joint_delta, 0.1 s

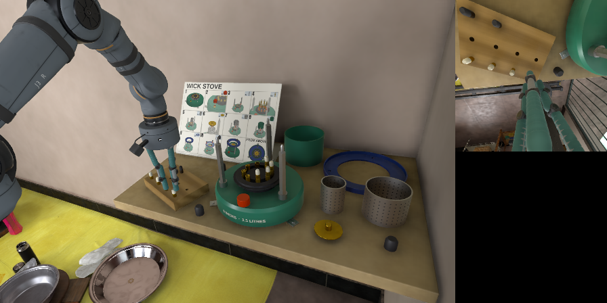R joints -16 9 52 91 -11 43 -44, 622 94 79, 0 0 -100, 64 -77 -1, 24. Torso joints 812. Base. Camera 119 -401 523, 77 45 -46, 45 -89 -11

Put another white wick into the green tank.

R500502517503511473503500 B500500500
